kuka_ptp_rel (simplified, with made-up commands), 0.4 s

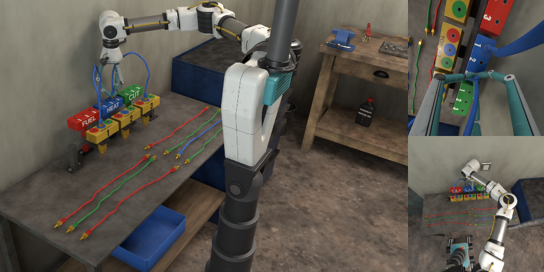R joints 92 35 -101 75 93 -80 51, 691 -247 187, 1 -1 -100, 98 -19 1, 7, tips 0 -8 196, 8 6 197, -10 6 197. Torso joints 443. Base. Camera -289 876 929, 38 -76 -53, -87 -49 8

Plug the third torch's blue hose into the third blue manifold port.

PTP_REL {A1 0.78, A2 0.31, A3 -0.49, A4 0.69, A5 0.45, A6 -0.02, A7 0.28}
GRIP(49.3)
SET_torso({t1 3.2})
